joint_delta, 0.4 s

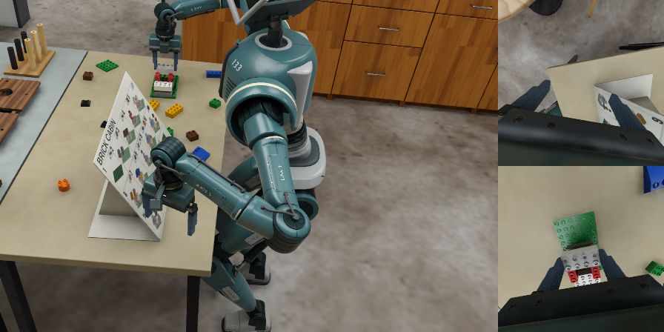R joints 102 81 -111 109 -91 81 114, 390 -411 844, 0 0 -100, -100 -6 0, 62. L joints -47 68 60 134 86 -108 92, 249 419 899, -1 0 -100, 92 -40 -1, 110. Torso joints 317. Base. Camera 117 1258 1802, -4 -76 -64, -99 -3 10

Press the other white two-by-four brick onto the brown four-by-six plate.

R478498492496487468504490 B500500500
